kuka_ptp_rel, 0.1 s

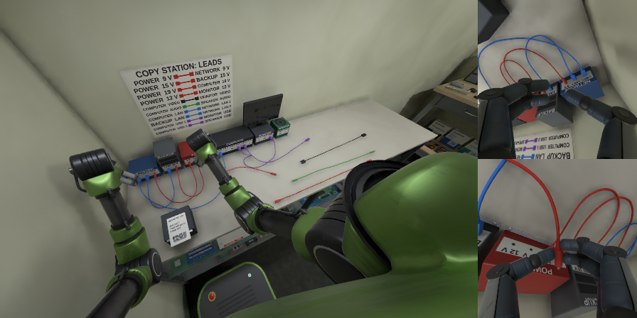R joints -16 27 94 -26 -93 -114, 660 -70 948, 15 26 -95, -63 77 11, 5, tips 0 -11 128, 12 11 131, -12 12 131. L joints 0 24 119 -21 -102 -135, 606 234 1046, 24 -19 -95, 63 77 0, 21, tips 0 20 129, 12 -19 131, -12 -18 130. Torso joints 600. Base. Head -24 50. Camera 105 -31 1601, 58 -26 -77, -41 -91 0

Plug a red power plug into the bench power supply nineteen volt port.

R: PTP_REL {A1 0.47, A2 0.63, A3 -1.17, A4 0.44, A5 -3.09, A6 5.14}
R: GRIP(0.0)
L: GRIP(21.2)
